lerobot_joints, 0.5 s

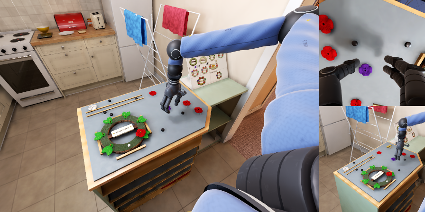R joints 113 61 -123 115 -74 5 37, 653 -421 88, 0 1 -100, -26 97 1, 65, tips 0 -45 176, 15 43 178, -15 43 178. Torso joints 661. Base. Camera 129 -48 682, 65 -35 -68, -48 -88 0
{"j1.pos": 112.9, "j2.pos": 60.5, "j3.pos": -123.0, "j4.pos": 115.5, "j5.pos": -73.7, "j6.pos": 4.5, "j7.pos": 37.4, "grip.pos": 43, "thumb_x.pos": 0.0, "thumb_y.pos": -44.6, "thumb_z.pos": 176.3, "index_x.pos": 15.2, "index_y.pos": 43.3, "index_z.pos": 177.8, "middle_x.pos": -15.2, "middle_y.pos": 42.9, "middle_z.pos": 177.8, "t1.pos": 660.6, "forward.pos": 0.0, "left.pos": 0.0, "turn_left.pos": 0.0}

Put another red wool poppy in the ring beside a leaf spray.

{"j1.pos": 113.0, "j2.pos": 65.8, "j3.pos": -125.8, "j4.pos": 102.9, "j5.pos": -73.8, "j6.pos": 4.9, "j7.pos": 27.6, "grip.pos": 43, "thumb_x.pos": 0.0, "thumb_y.pos": -44.8, "thumb_z.pos": 176.4, "index_x.pos": 15.2, "index_y.pos": 43.7, "index_z.pos": 177.8, "middle_x.pos": -15.2, "middle_y.pos": 43.1, "middle_z.pos": 177.9, "t1.pos": 659.9, "forward.pos": 0.0, "left.pos": -0.1, "turn_left.pos": 0.0}
